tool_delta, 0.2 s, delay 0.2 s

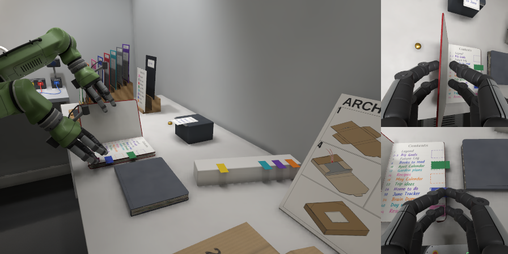R -267 337 648, 57 76 30, 47 0 -88, 0, tips 18 -5 146, 18 8 146, -18 7 147, -18 -6 145. L -295 241 846, 53 85 2, 47 -27 -84, 15, tips 18 15 147, 18 -15 146, -18 -15 146, -18 15 146. Base. Camera 379, 1 35 94, 100 -2 0

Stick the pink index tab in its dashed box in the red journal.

R495502505500499500501t500503498i500496499m500494498r500503499 L500500501500500500499t500500500i500501500m500500500r500500500 B500500500
